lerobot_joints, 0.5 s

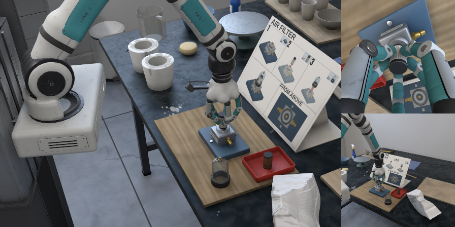R joints -19 36 113 0 31 -10, 515 161 915, 0 0 -100, 87 49 0, 22, tips 0 -19 146, 18 -6 146, 11 15 146, -11 15 146, -18 -6 146. Torso joints 763. Camera 385 -1021 1825, -2 80 -59, 100 -3 -8
{"j1.pos": -19.4, "j2.pos": 35.8, "j3.pos": 113.1, "j4.pos": 0.1, "j5.pos": 31.0, "j6.pos": -9.8, "grip.pos": 14, "thumb_x.pos": 0.0, "thumb_y.pos": -18.9, "thumb_z.pos": 145.8, "index_x.pos": 18.1, "index_y.pos": -6.1, "index_z.pos": 145.9, "middle_x.pos": 11.0, "middle_y.pos": 15.3, "middle_z.pos": 145.9, "ring_x.pos": -10.9, "ring_y.pos": 15.0, "ring_z.pos": 145.8, "little_x.pos": -17.6, "little_y.pos": -5.8, "little_z.pos": 145.5, "t1.pos": 763.4}

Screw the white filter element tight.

{"j1.pos": -19.2, "j2.pos": 35.8, "j3.pos": 113.2, "j4.pos": 0.8, "j5.pos": 30.8, "j6.pos": 48.9, "grip.pos": 4, "thumb_x.pos": 0.0, "thumb_y.pos": -7.1, "thumb_z.pos": 139.7, "index_x.pos": 0.4, "index_y.pos": -1.0, "index_z.pos": 136.0, "middle_x.pos": 2.2, "middle_y.pos": 0.7, "middle_z.pos": 136.1, "ring_x.pos": -0.8, "ring_y.pos": 2.0, "ring_z.pos": 136.9, "little_x.pos": -2.6, "little_y.pos": -1.7, "little_z.pos": 136.6, "t1.pos": 763.5}
